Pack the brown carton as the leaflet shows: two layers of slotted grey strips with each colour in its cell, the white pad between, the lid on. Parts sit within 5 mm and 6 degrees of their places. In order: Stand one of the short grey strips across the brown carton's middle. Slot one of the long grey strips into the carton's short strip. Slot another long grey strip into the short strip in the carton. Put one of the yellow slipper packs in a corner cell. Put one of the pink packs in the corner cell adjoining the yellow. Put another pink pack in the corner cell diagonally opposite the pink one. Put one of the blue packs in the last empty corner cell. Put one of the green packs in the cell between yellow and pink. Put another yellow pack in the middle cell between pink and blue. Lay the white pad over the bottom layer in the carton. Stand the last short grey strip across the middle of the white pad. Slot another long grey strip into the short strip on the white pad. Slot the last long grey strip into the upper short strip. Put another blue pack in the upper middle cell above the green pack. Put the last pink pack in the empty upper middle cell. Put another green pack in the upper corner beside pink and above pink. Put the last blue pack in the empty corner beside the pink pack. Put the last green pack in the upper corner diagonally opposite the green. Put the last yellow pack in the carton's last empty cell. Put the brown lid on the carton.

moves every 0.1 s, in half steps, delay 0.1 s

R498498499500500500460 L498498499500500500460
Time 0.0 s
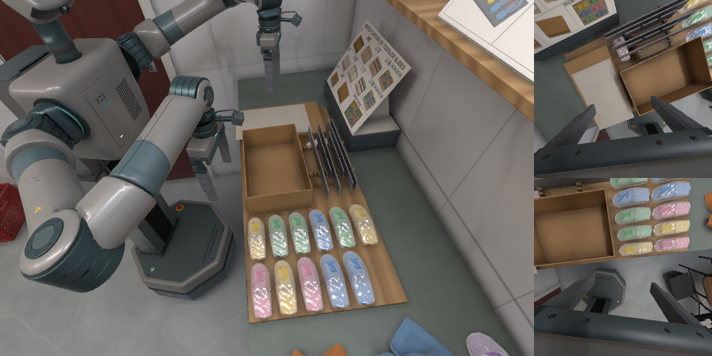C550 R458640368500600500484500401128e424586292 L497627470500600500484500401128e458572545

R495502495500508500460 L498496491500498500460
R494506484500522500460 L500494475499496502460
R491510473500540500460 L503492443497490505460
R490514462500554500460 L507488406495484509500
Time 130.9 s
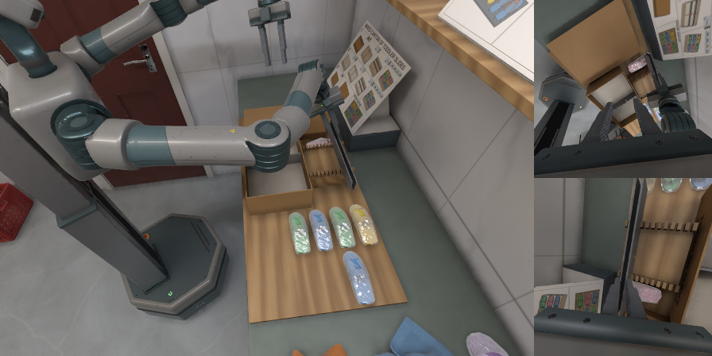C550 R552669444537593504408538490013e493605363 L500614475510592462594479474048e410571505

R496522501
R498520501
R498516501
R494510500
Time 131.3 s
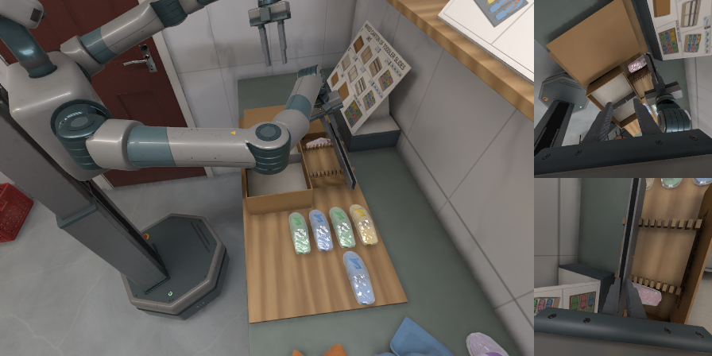C550 R552673444537593504408538490013e493607363 L500614475510592462594479474048e410571505

R492504500
R488500499499500502500
R488500499498500506500
R490500499498500516500
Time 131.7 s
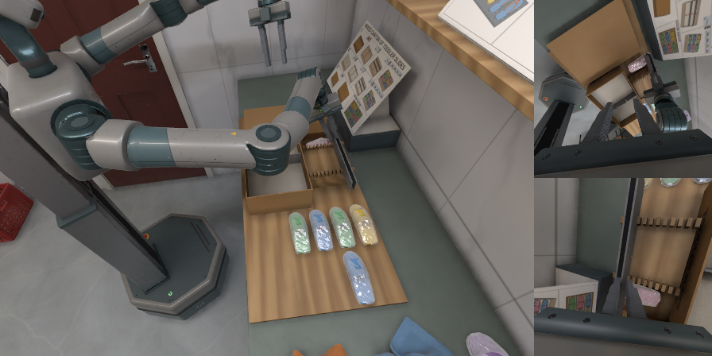C550 R551675444536593504407536490013e493608363 L500614475510592462594479474048e410571505

R494500500497500528500
R496500501496500536500
R496502501496500538500
R498504501496500538500
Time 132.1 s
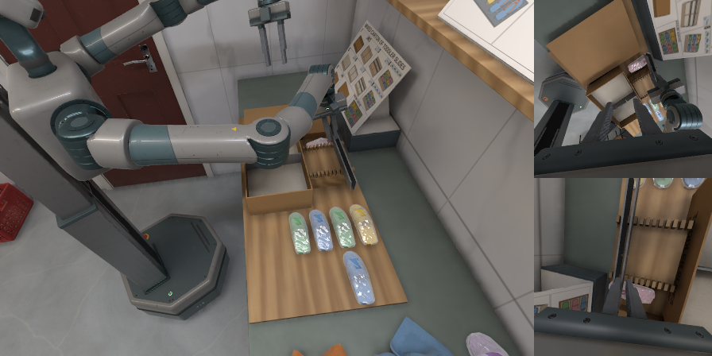C550 R550675444518598502402518489013e493607370 L500614475510592462594479474048e410571505

R498506499496500536500
R500506500497500526500
R500508500
R500504500
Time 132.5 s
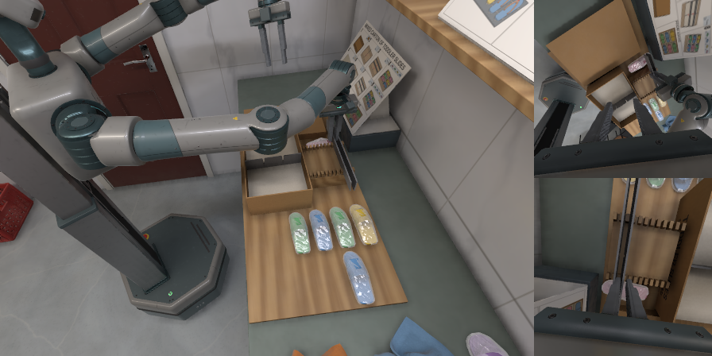C550 R551677444500600500401500489013e492607382 L500614475510592462594479474048e410571505

hold
hold
R498498499
hold
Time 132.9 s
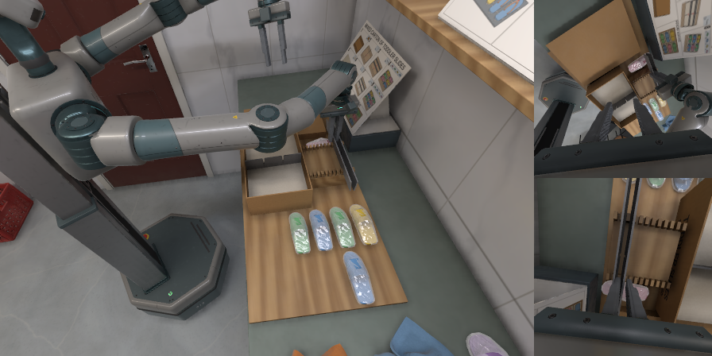C550 R551677444500600500401500489013e492607382 L500614475510592462594479474048e410571505

R498498499500500500487
hold
hold
hold
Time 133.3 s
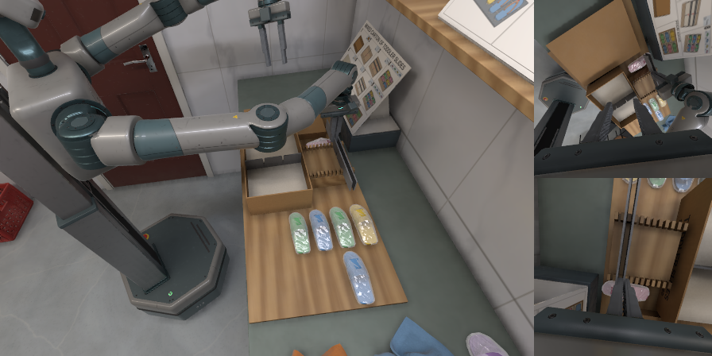C550 R551677444500600500401500489003e492607382 L500614475510592462594479474048e410571505

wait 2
R494494500
R494482500
R494464500
R494438500
R492422500
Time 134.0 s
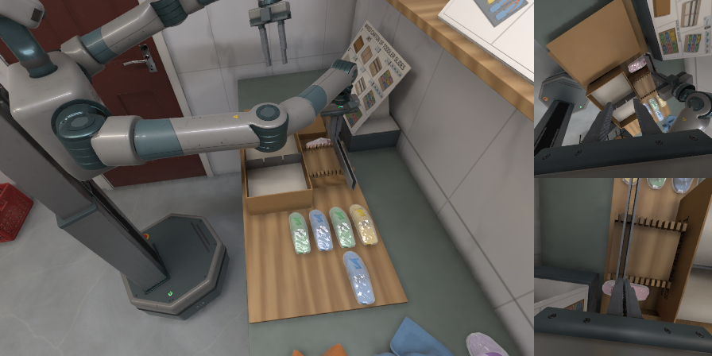C550 R551675444500600500401500489003e492606382 L501614475510592462594479474048e410571506

R472420497500498500500
R448430494500496500500
R412454489500492500500
R384476483499490502500e504492422
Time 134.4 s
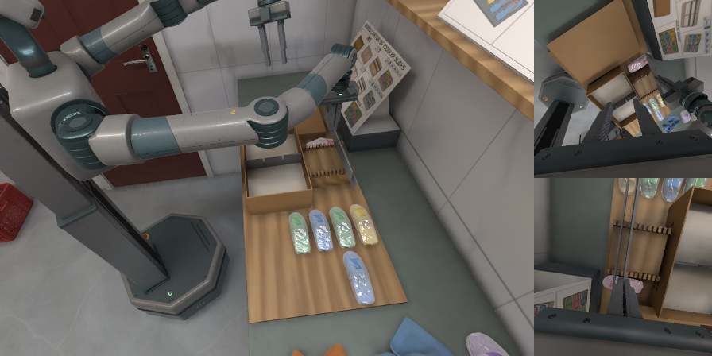C550 R546662444501600500401501488003e493600374 L500614475510592462594479474048e410571505

R363492480499486502500e501504419
R350496480499486502500e499504427
R346498481499486504500
R348500482499486504500
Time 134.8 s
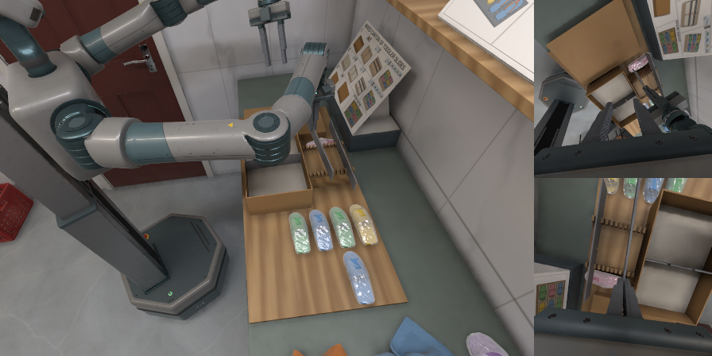C550 R527660441502600500402502481003e493600362 L500614475510592462594479474048e410570506

R366502483499486504500
R386506484499488504500
R420512489
R454518496
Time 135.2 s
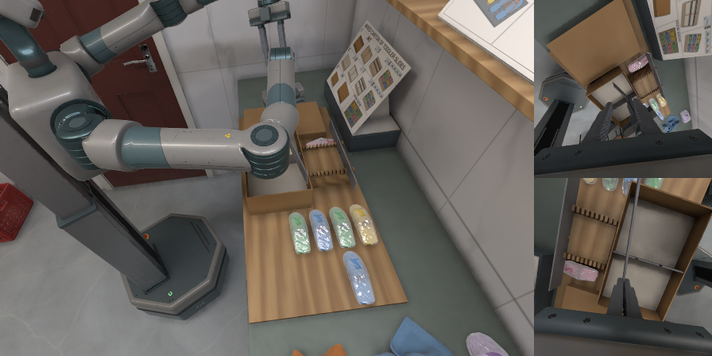C550 R503660438502600500404501473003e492601354 L500614475510592462594479474048e410571505

R479516501
R491510502
hold
hold
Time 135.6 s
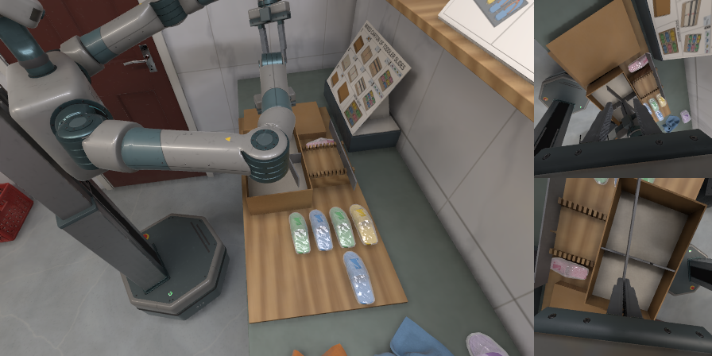C550 R497663437500600500404500472003e492603353 L500614475510592462594479474048e410571505

hold
R498506499
R498516499
R502524501500506500500
R504526501500512500500
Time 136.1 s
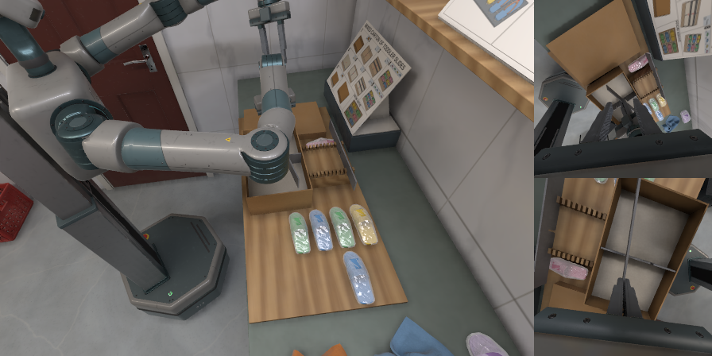C550 R497665437500600500404500472003e492604353 L500614475510592462594479474048e410571505

R508522502501520498500
R510520503501524498500
R508522502501522498500
R504528501500514500500
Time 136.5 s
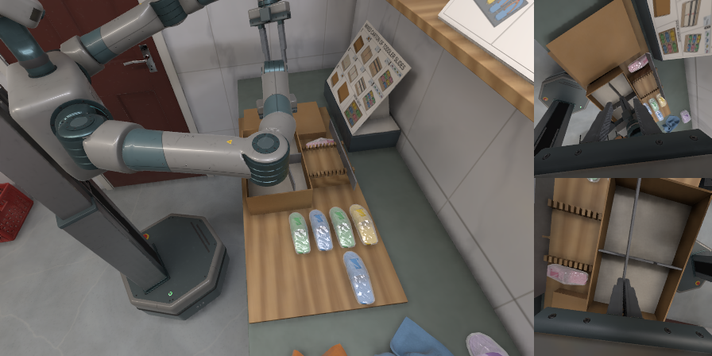C550 R499670438500600500401500484003e492606353 L500614475510592462594479474048e410571505

R501534502500508500500
R499536502
R498532501
R496524499
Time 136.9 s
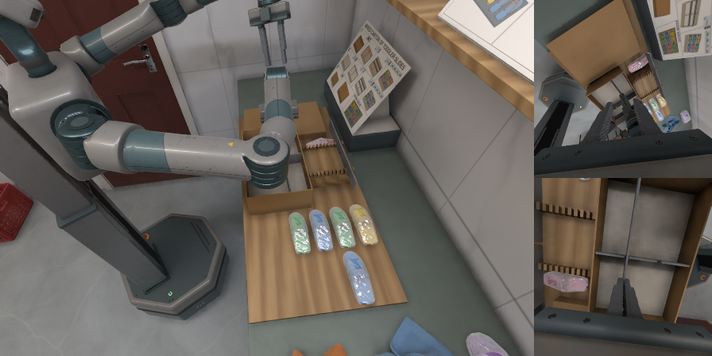C550 R500676438500600500401500489003e491609353 L500614475510592462594479474048e410571505

R496512499
hold
hold
R498498501500500500510
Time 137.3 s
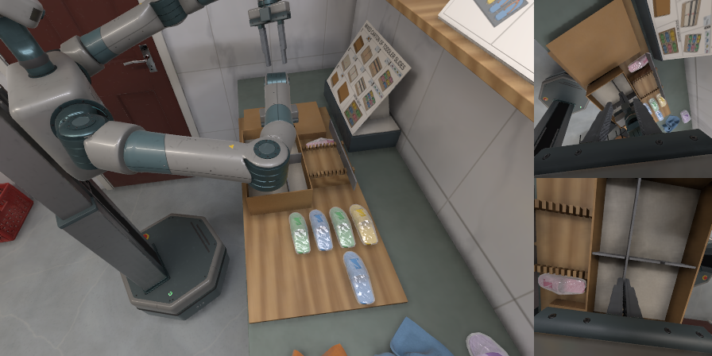C550 R500679438500600500401500489003e491610353 L500614475510592462594479474048e410571505

hold
hold
hold
R496496499
R496484499
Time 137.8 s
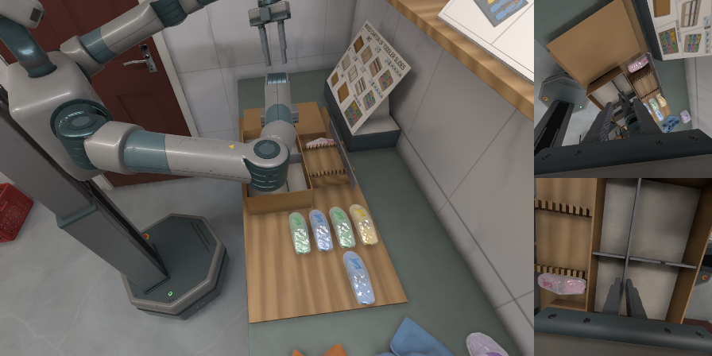C550 R500679438500600500401500489013e491610353 L500614475510592462594479474048e410571505

R498468499
R498446501
R504434501
R538442506
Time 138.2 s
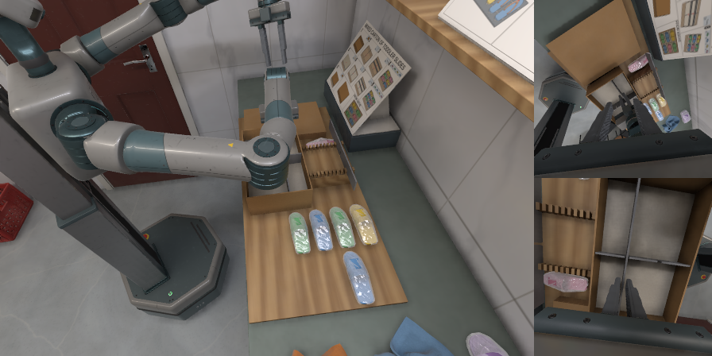C550 R500671438500600500401500489013e492607353 L500614475510592462594479474048e410571505

R578462511
R614480516e505486543
R630492516e506488555
R637496516e505488566
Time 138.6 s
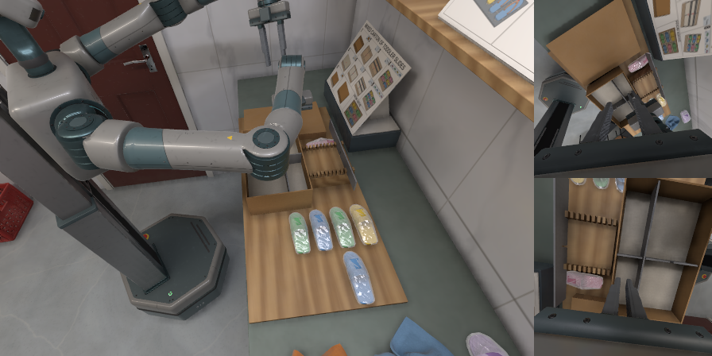C550 R517666440499600500401499489013e492604359 L500614475510592462594479474048e410570506

R637498516
R633496515
R626498515
R612498514
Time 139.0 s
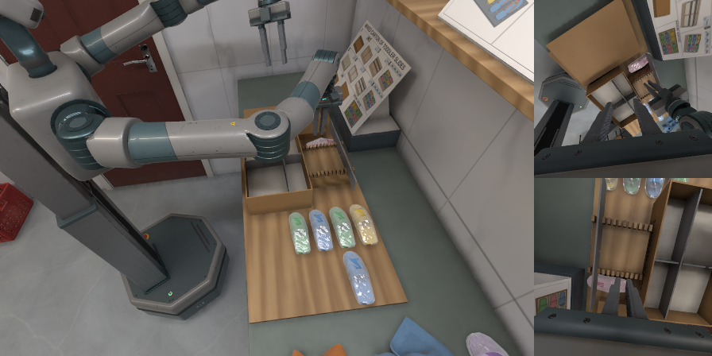C550 R541666443498600500401498489013e493602373 L500614475510592462594479474048e410571506

R592500512
R561506506
R532512503
R513512499
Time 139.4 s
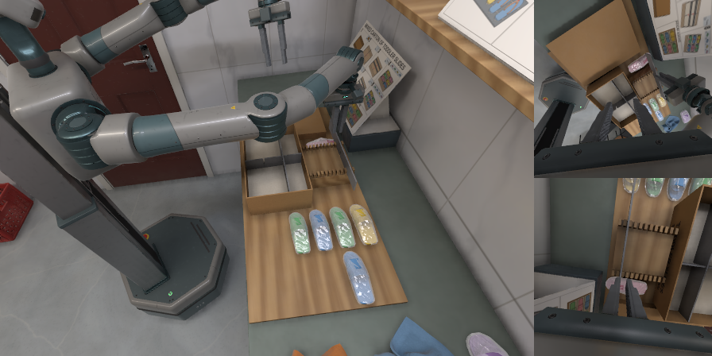C550 R554668444499600500401499489013e491601386 L500614475510592462594479474048e410571506

hold
hold
hold
hold
hold
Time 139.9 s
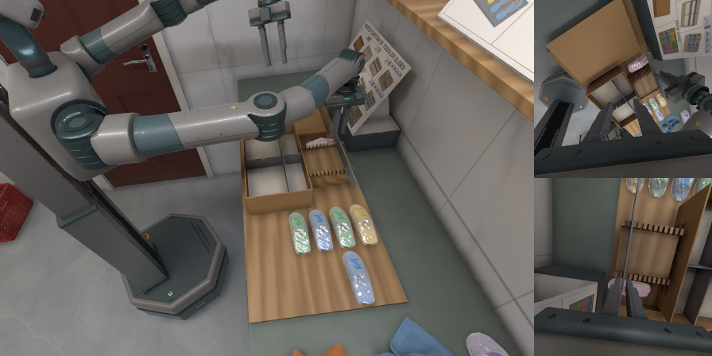C550 R555669444500600500401500489013e491602387 L500614475510592462594479474048e410571506

hold
R494496500
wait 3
R494508498
R494520498
R494532498
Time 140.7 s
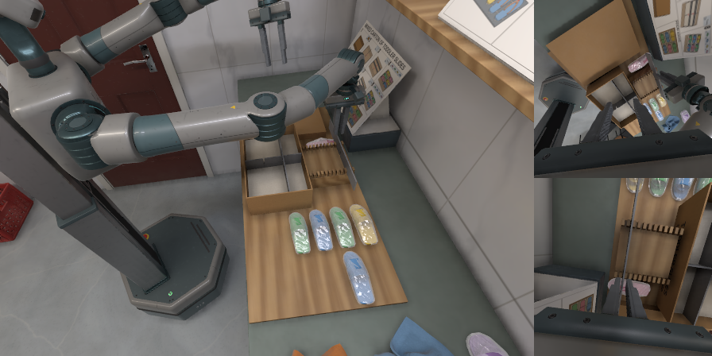C550 R555670444500600500401500489013e491603386 L500614475510592462594479474048e410571506

R494534498
R494532500
R494526500
R496514501
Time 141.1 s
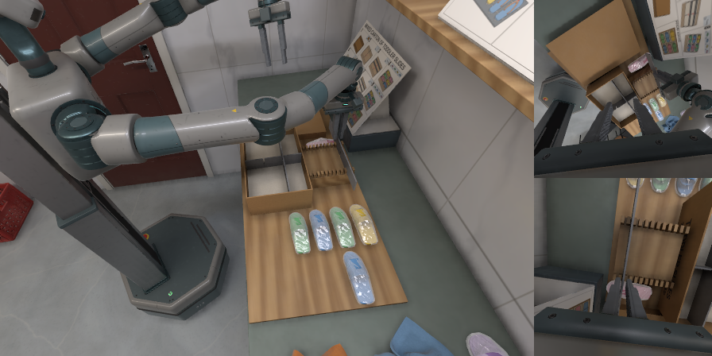C550 R555676444500600500401500489013e491606386 L500614475510592462594479474048e410571506

hold
hold
R496498499
hold
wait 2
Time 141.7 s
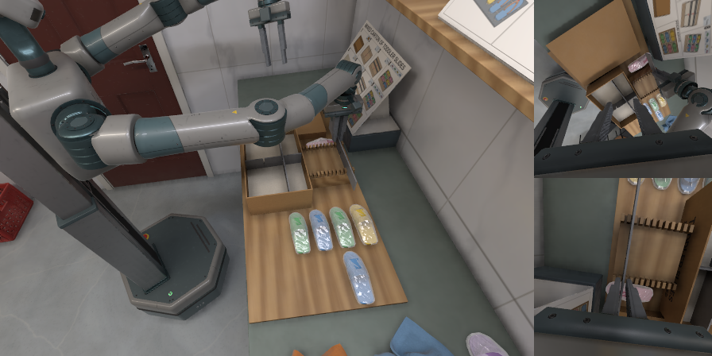C550 R555677444500600500401500489013e491607386 L500614475510592462594479474048e410571506

R494496498500500500487
hold
hold
hold
hold
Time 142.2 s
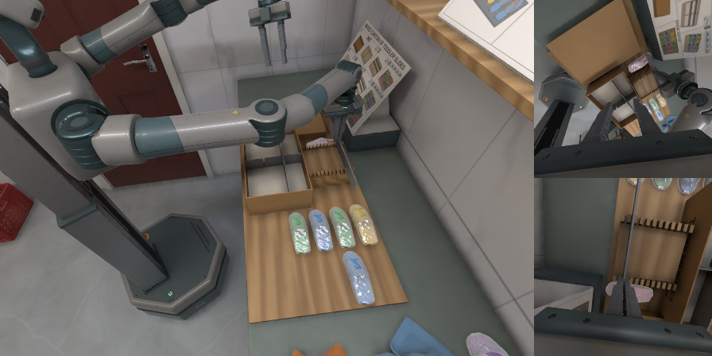C550 R555677444500600500401500489003e491607386 L500614475510592462594479474048e410571506

hold
R496490501
R496476501
R494454500
R494434500
R486422498
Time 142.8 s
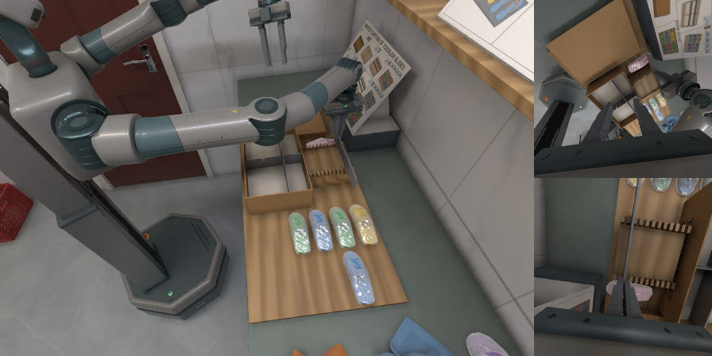C550 R555673444500600500401500489003e491603386 L500614475510592462594479474048e410571506

R470422496500498500500
R442436491500496500500
R412462487500494500500
R388484484500494500500
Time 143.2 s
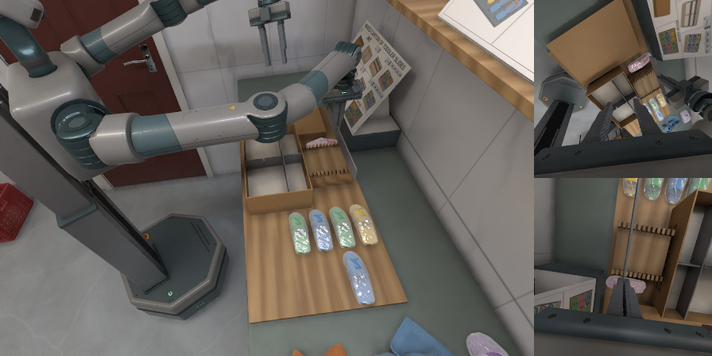C550 R551662444500600500401500488003e492599380 L500614475510592462594479474048e410571506

R368496483499492502500
R358498482499490504500
R351498483499490504500
R349498482499490504500
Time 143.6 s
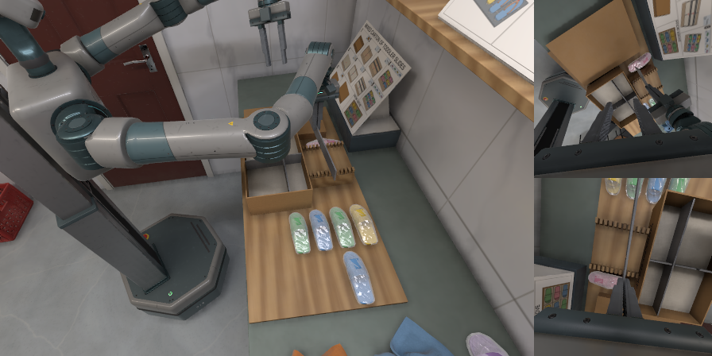C550 R527660441502600500402502482003e493600361 L500614475510592462594479474048e410571505

R350500480499490504500
R352500481501490504500
R354500481501490504500
R360500483499492502500e498502485
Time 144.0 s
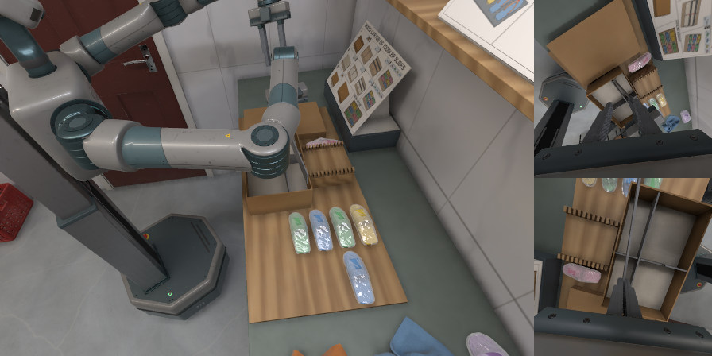C550 R502660438501600501403501476003e492602353 L500614475510592462594479474048e410571505

R378504486499492502500e499498496
R402508488e500502500 Le508508486
R438516494499496504500
R466518497
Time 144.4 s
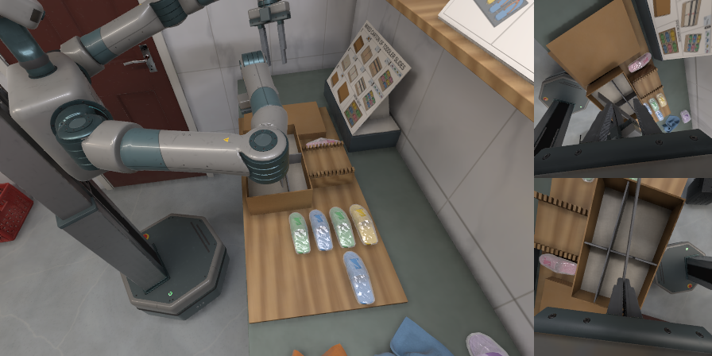C550 R482661435501600501404501472003e492602351 L500614475510592462594479474048e410571505

hold
R494506500
hold
hold
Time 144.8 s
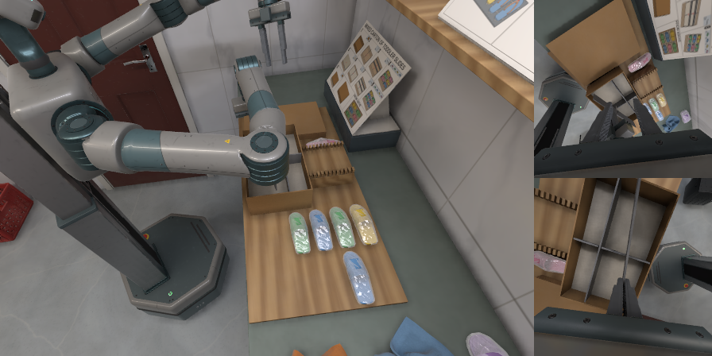C550 R479663435500600500404500472003e492603351 L500614475510592462594479474048e410571505

hold
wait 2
R500500500
hold
hold
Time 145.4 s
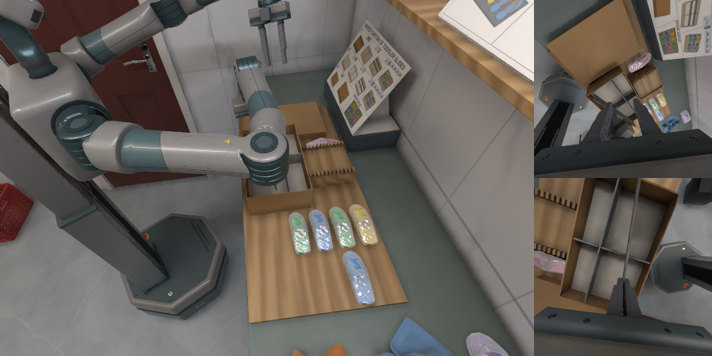C550 R480664435500600500404500471003e492603351 L500614475510592462594479474048e410571505

hold
R498506499
R500516500500502500500
R502524501500508500500
R506524502501516498500
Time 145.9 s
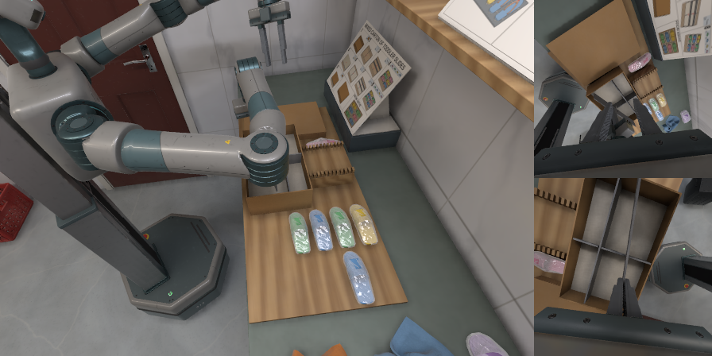C550 R480665435500600500404500472003e492604351 L500614475510592462594479474048e410571505

R510522503501522498500
R510520503501526498500
R508524502500522500500
R504528501500514500500
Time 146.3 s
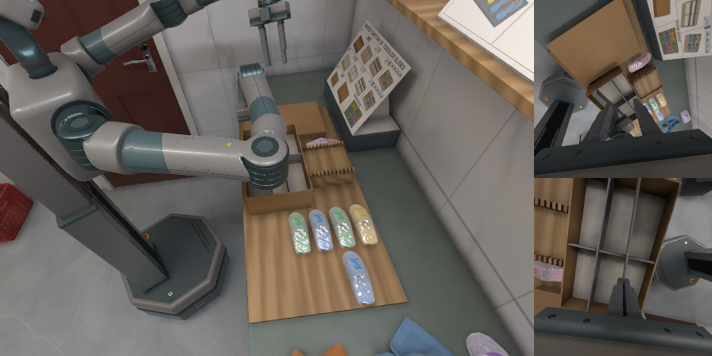C550 R482670435500600500401500485003e491607351 L500614475510592462594479474048e410571505

R500532500
R498534499
R498530501
R498524501
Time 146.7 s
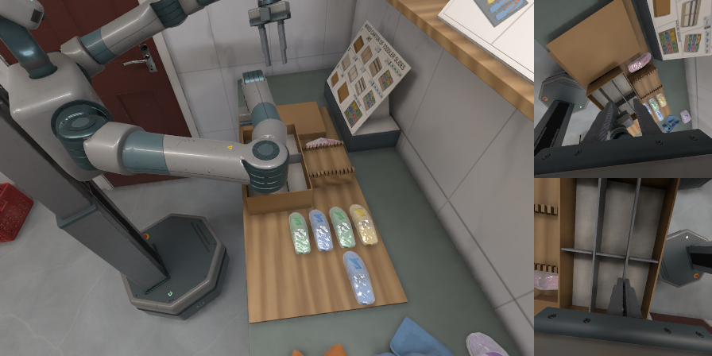C550 R482676435500600500401500489003e491610351 L500614475510592462594479474048e410571505

hold
R496506499
hold
hold
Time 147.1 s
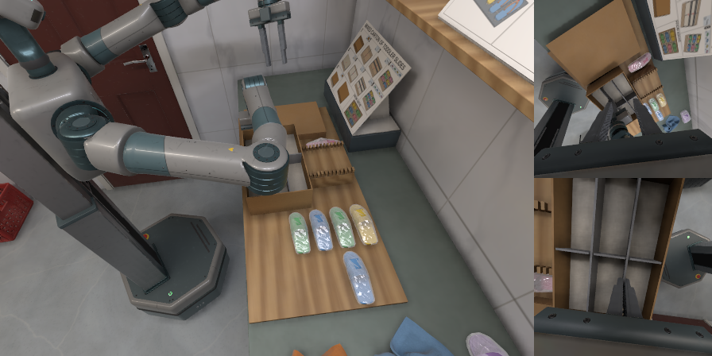C550 R482679435500600500401500489003e491611351 L500614475510592462594479474048e410571505

R498500499500502500540
R498500499500502500540
R498498501500500500531
hold
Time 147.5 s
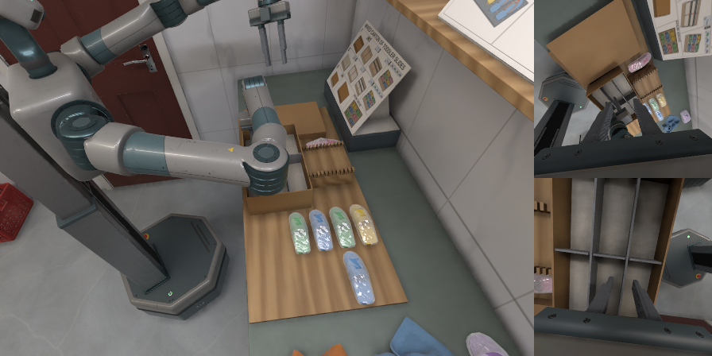C550 R483679435500600500401500490052e491611351 L500614475510592462594479474048e410571505

hold
hold
R498488499
R498472499
R499450498
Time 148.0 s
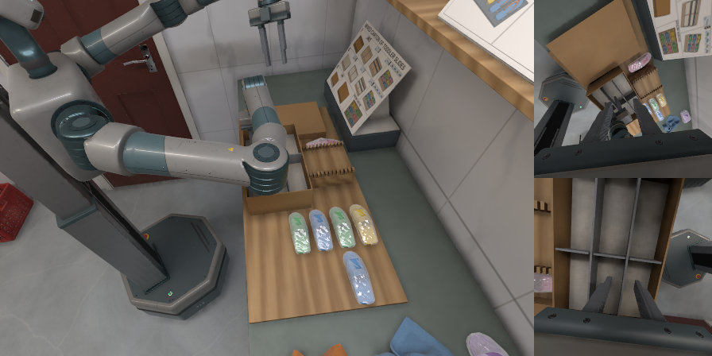C550 R483678435500600500401500489052e491610351 L500614475510592462594479474048e410571505

R500430494
R515432467
R539456425e486474422
R561482388e474482389
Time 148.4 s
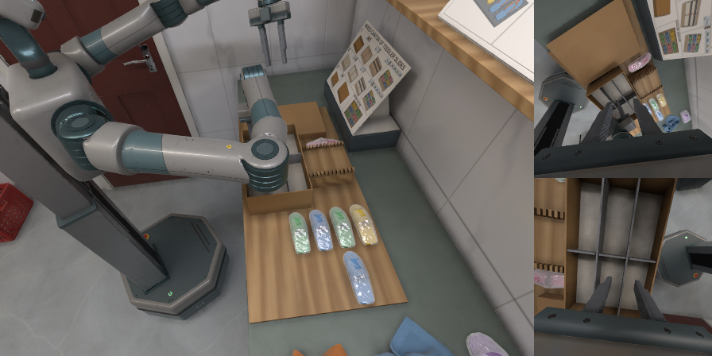C550 R484668432500600500401500489052e490605345 L500614475510592462594479474048e410571505

R571494366
R575498361500498500500
R574498363
R574498365
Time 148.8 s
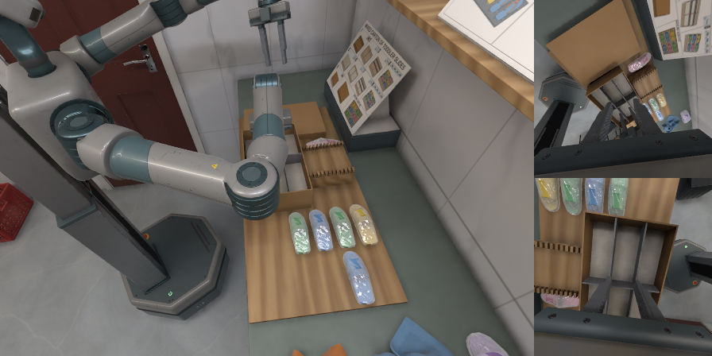C550 R495667412500600501401500489052e485604328 L500614475510592462594479474048e410571505

R574498365
R574498363
R575498361499498498500
R575496361
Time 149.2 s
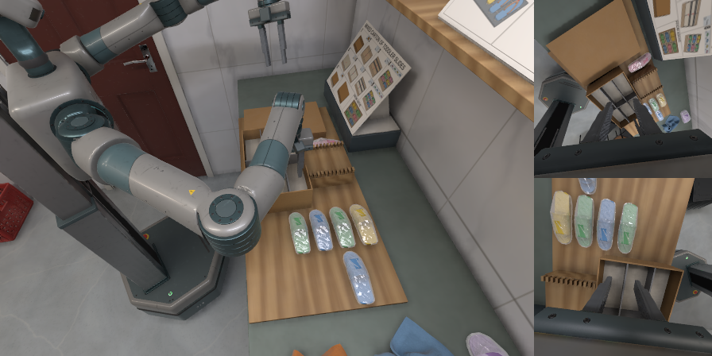C550 R510667385499600501401500488052e473602306 L500614475510592462594479474048e410571506

R574496363
R574496365
R574498365498498499500
R574498363
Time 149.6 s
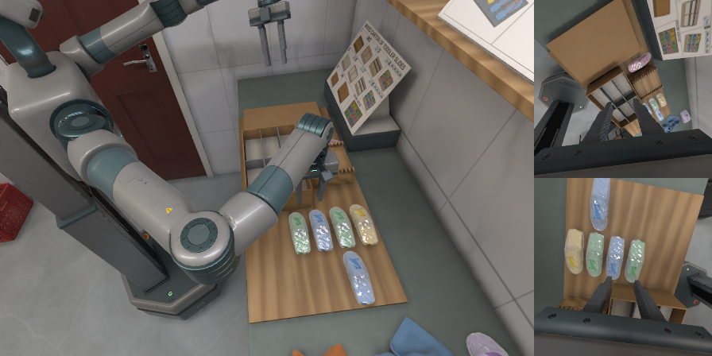C550 R524667361500600501401500487052e466601296 L500614475510592462594479474048e410571506

R575498361
R574498363
R574496363
R576498365499498498500e511498511
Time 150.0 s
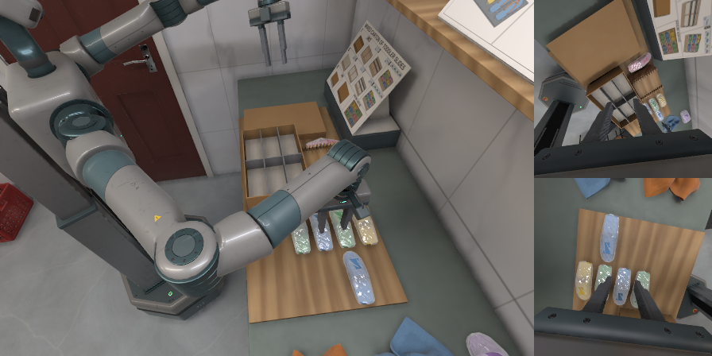C550 R536667339499600501401499486052e463601294 L500614475510592462594479474048e410571506

R576502365e523500523
R569520376e530504533
R558542393
R542564422
